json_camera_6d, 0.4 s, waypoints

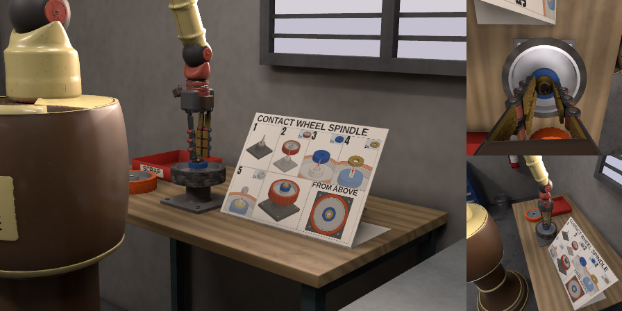R -101 -11 1793, 0 98 20, -64 15 -76, 27. Base. Camera 512, 0 -98 -21
{"arm": {"position": [-0.101, -0.011, 1.793], "rotation": [0.771, 0.133, -0.623, -0.637, 0.153, -0.755], "gripper": 0.027}, "base": [0.000, 0.000, 0.000]}

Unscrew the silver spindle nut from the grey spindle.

{"arm": {"position": [-0.102, -0.012, 1.792], "rotation": [0.771, 0.132, -0.623, -0.636, 0.154, -0.756], "gripper": 0.012}, "base": [0.000, -0.001, 0.000]}
